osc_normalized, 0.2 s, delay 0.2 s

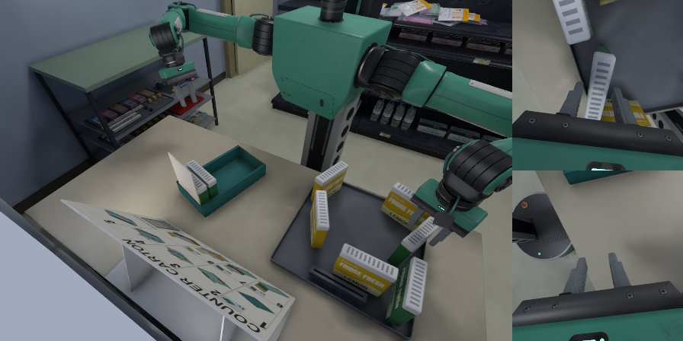R 454 -281 160, 4 34 -94, 100 -7 1, 34. L 396 514 111, 1 -1 -100, -22 -98 0, 44. Base. Camera 875 440 617, -51 -48 -71, -68 73 -1

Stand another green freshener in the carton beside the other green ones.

[0.000, 0.000, 0.000, 0.000, 0.000, 0.000, 0.38, 0.000, 0.003, 0.000, 0.000, 0.003, 0.000, 0.19, 0.000, 0.000, 0.000]
